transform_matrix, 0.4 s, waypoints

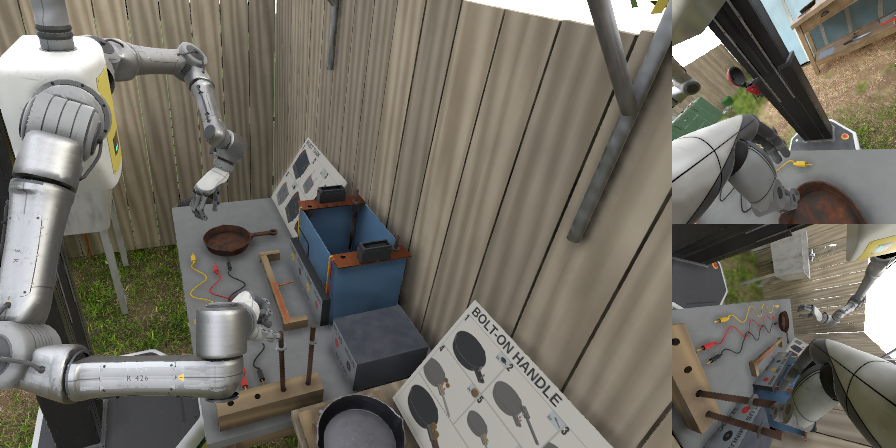R 386 -475 254, 69 12 -71, -18 98 -1, 12, tips 15 31 135, 16 70 136, 7 47 80, -11 44 71. L 346 199 154, 0 0 -100, 82 57 0, 45, tips 14 -20 134, 25 -81 135, 6 -82 135, -11 -82 131. Base. Camera 216 -1111 918, 36 77 -52, 93 -37 9
right matrix: -0.699 -0.181 0.692 0.386 -0.135 0.983 0.121 -0.475 -0.702 -0.008 -0.712 0.254; gripper: 0.012; thumb: 0.015 0.031 0.135; index: 0.016 0.070 0.136; middle: 0.007 0.047 0.080; ring: -0.011 0.044 0.071
left matrix: -0.572 0.821 -0.002 0.346 0.821 0.572 0.000 0.199 0.001 -0.001 -1.000 0.154; gripper: 0.045; thumb: 0.014 -0.020 0.134; index: 0.025 -0.081 0.135; middle: 0.006 -0.082 0.135; ring: -0.011 -0.082 0.131
base: 0.000 0.000 0.000

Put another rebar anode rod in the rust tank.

right matrix: -0.700 -0.181 0.691 0.402 -0.134 0.983 0.122 -0.476 -0.701 -0.008 -0.713 0.231; thumb: 0.015 0.031 0.134; index: 0.016 0.071 0.136; middle: 0.007 0.047 0.081
left matrix: -0.572 0.820 -0.002 0.346 0.820 0.572 0.000 0.199 0.001 -0.001 -1.000 0.154
